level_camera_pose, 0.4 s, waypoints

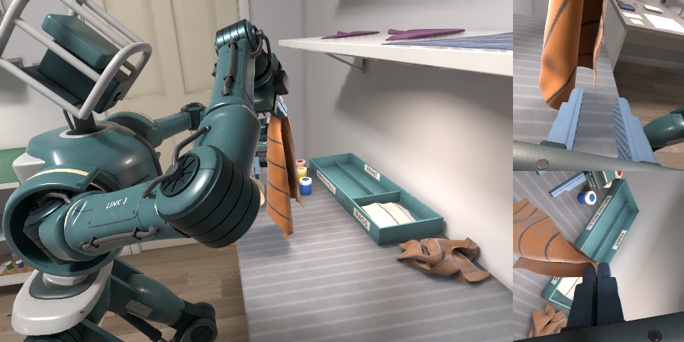R 41 159 700, 34 69 64, 18 -71 68, 2. L -3 353 818, -3 30 -95, -100 0 3, 31. Base. Camera 498, -3 39 92, 100 7 0
R510540425534569564518429568002 L499588455497530405400500503031 B500500500

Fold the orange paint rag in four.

R510540425534569564518429568000 L499590450501531405400500499023
